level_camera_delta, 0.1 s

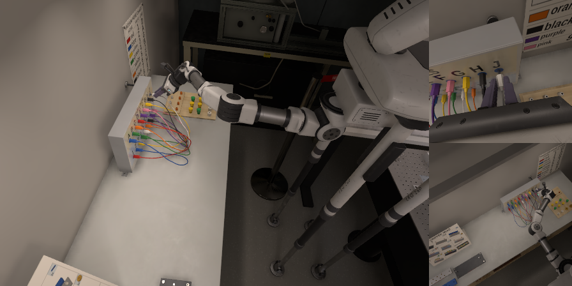R -221 786 1025, -72 70 6, 9 1 100, 15. Base. Camera 1760, 6 74 67, 100 -9 0

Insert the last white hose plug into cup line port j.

R490500501500500500485 B500500500
